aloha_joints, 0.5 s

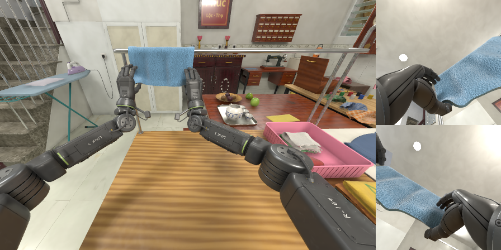R joints 82 11 -84 59 -75 -58 140, 735 8 1139, 94 24 24, -23 -6 97, 58, tips 13 3 105, 18 73 105, 4 74 105, -11 74 102, -23 73 92. L joints 76 40 -73 80 -75 -51 137, 717 207 1152, 97 -10 21, 21 -3 -98, 56, tips 13 -5 104, 18 -74 105, 3 -74 105, -11 -74 102, -23 -75 91. Torso joints 588. Base. Head 0 32. Camera 144 1 1280, 85 0 -53, 0 -100 0
[1.332, 0.704, -1.267, 1.403, -1.307, -0.887, 2.392, 0.69, 0.013, -0.005, 0.104, 0.018, -0.074, 0.105, 0.003, -0.074, 0.105, -0.011, -0.074, 0.102, -0.023, -0.075, 0.091, 1.434, 0.184, -1.459, 1.024, -1.317, -1.014, 2.439, 0.72, 0.013, 0.003, 0.105, 0.018, 0.073, 0.105, 0.004, 0.074, 0.105, -0.011, 0.074, 0.102, -0.023, 0.073, 0.092, 0.588, 0.000, 0.000, 0.000, 0.001, 0.557]

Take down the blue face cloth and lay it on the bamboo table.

[1.330, 0.711, -1.291, 1.407, -1.304, -0.899, 2.396, 0.39, 0.013, -0.015, 0.104, 0.018, -0.061, 0.105, 0.004, -0.062, 0.105, -0.011, -0.061, 0.102, -0.023, -0.061, 0.092, 1.418, 0.174, -1.465, 1.003, -1.330, -1.031, 2.460, 0.36, 0.013, 0.016, 0.105, 0.018, 0.059, 0.105, 0.003, 0.059, 0.106, -0.011, 0.059, 0.102, -0.023, 0.061, 0.092, 0.589, 0.000, 0.000, 0.000, 0.001, 0.559]
